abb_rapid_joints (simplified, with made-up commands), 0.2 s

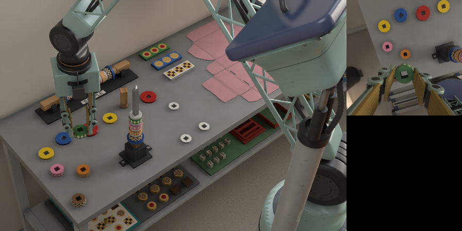R joints -25 32 114 0 33 50, 649 296 238, 1 1 -100, -43 -90 -1, 41. Torso joints 151. Base. Camera -367 886 1463, 51 -48 -71, -65 -76 4
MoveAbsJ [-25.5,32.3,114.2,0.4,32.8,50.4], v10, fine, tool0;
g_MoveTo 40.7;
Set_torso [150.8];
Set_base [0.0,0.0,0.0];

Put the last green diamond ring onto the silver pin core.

MoveAbsJ [-23.3,28.4,114.7,0.5,36.7,46.7], v300, fine, tool0;
g_MoveTo 35.1;
Set_base [0.0,0.1,0.0];
